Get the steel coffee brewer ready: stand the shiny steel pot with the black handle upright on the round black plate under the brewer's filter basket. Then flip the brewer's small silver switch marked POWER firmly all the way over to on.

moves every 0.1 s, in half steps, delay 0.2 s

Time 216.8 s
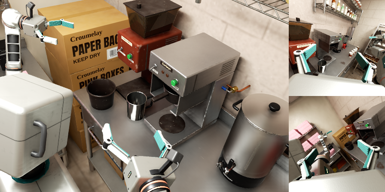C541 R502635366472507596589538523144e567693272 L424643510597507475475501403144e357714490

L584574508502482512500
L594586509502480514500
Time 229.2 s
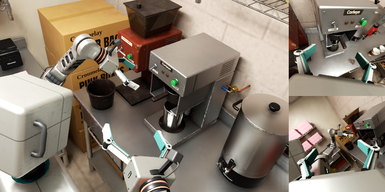C541 R502635366472507596589538523144e567693272 L504677481578562511514500401143e404700499

L544498515500500500460e524490497
L544496517502500498460e516484498
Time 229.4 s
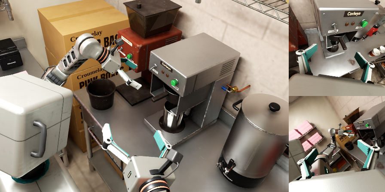C541 R502635366472507596589538523144e567693272 L507677482578562511514500401128e406700499

L542494515502500498460
L538492515500500498460
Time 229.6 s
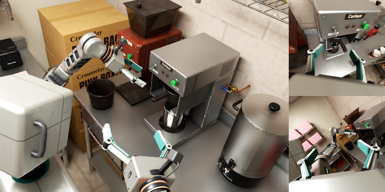C541 R503635366472507596589538523144e567693272 L510677484578562511514500401101e408699499

L526484511500500500460
L514476504500500500460
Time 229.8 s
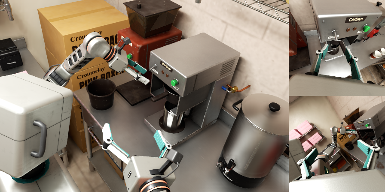C541 R502635366472507596589538523144e567693272 L513676485578562511514500401061e409698499

L502468500500500500477
L496464498
